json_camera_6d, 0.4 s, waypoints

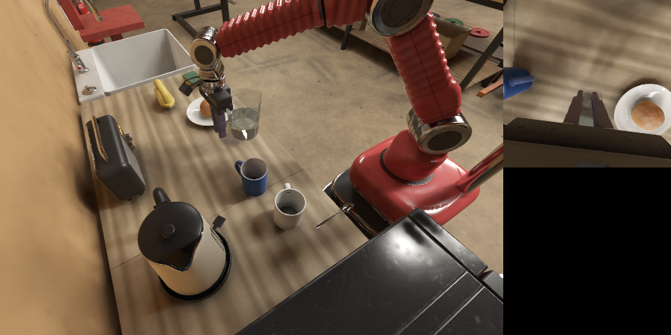R -106 -123 782, 1 63 78, -54 -66 53, 22. Camera 618, -4 -61 -79
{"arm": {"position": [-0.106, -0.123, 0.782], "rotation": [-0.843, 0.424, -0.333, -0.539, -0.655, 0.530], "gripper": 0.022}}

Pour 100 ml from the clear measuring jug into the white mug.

{"arm": {"position": [-0.095, -0.114, 0.690], "rotation": [-0.787, 0.450, -0.422, -0.616, -0.607, 0.503], "gripper": 0.001}}
